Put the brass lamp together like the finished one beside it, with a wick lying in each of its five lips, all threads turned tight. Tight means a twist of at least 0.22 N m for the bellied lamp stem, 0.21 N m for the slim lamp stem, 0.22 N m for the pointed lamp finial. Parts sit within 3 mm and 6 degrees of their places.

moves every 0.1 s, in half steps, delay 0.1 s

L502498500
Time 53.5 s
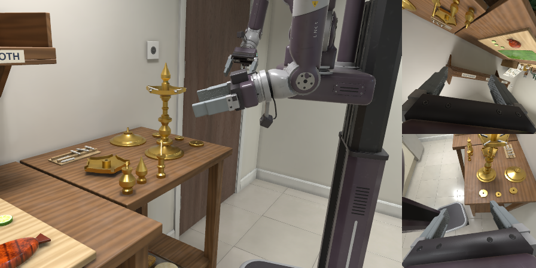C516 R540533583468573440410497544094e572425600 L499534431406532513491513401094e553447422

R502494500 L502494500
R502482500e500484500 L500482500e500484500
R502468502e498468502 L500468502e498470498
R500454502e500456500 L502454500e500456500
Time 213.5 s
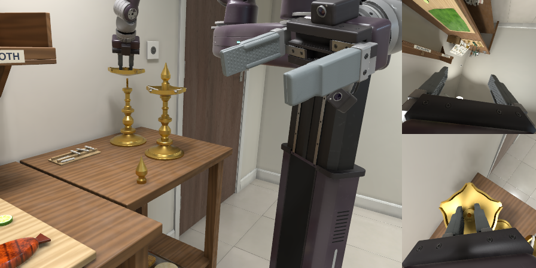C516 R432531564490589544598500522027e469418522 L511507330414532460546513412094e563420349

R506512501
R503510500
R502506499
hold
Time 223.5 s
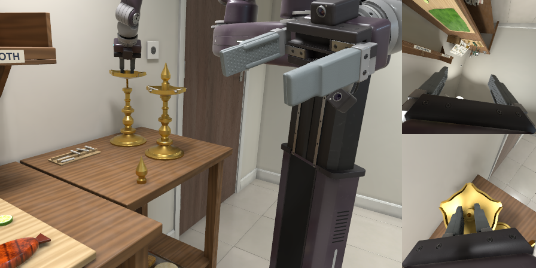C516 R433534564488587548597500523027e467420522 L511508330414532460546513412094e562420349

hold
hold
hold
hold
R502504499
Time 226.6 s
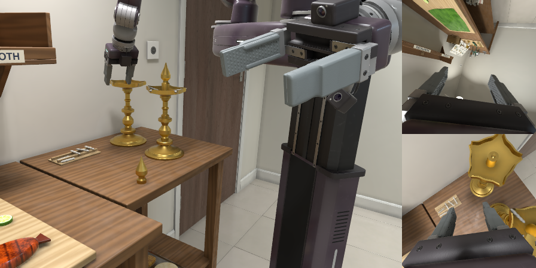C516 R433539524477590537582498557063e468420500 L511508330414532460546513412094e562420349

R529542400497474500500
R536542402497472500500
R543542404497472500500
R548542408497474500500
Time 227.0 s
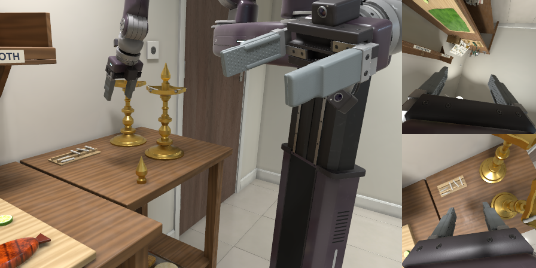C516 R438547503471591531570498571063e471427487 L511508330414532460546513412094e562420349

R553542412497474502500
R557542413497472502500
R558546415498472501500
R555552418498474501500
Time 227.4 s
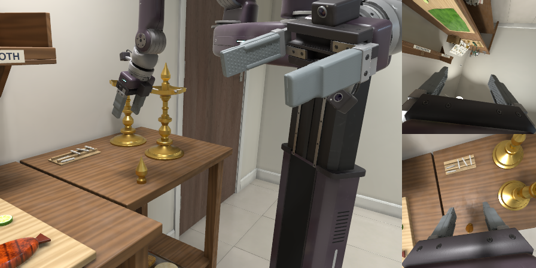C516 R448556484465590524556500583063e478434474 L511508330414532460546513412094e562420349

R550562424500474503500
R543570434500474503500
R528568458498480501500
R515558481498488501500
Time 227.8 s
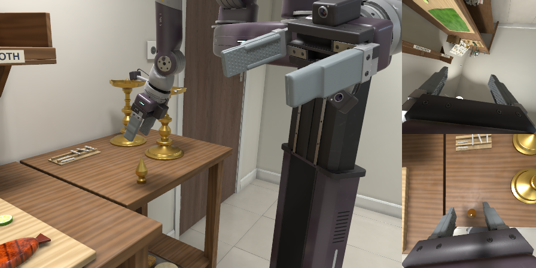C516 R458568469459589518540499592063e486447460 L511508329414532460546513412094e562420349

R506534495497494500500
R503514500
hold
hold
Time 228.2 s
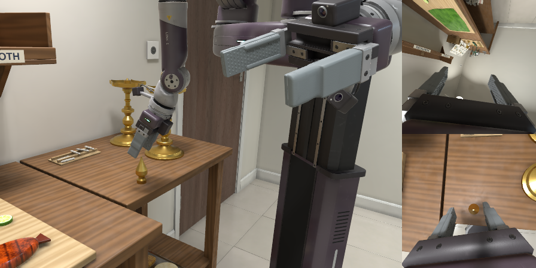C516 R460576466458590515535500594063e487455459 L511508330414532460546513412094e562420349

hold
hold
hold
hold
hold
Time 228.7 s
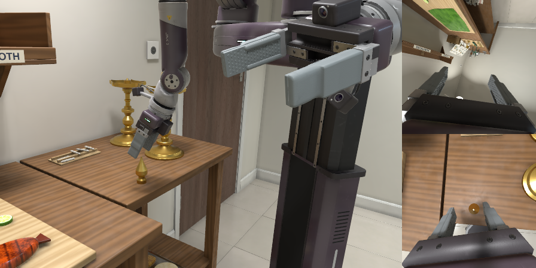C516 R460576466458590515534500594063e487455459 L511508330414532460546513412094e562420349

R500500503
R498500504
hold
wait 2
R499518506500500500488
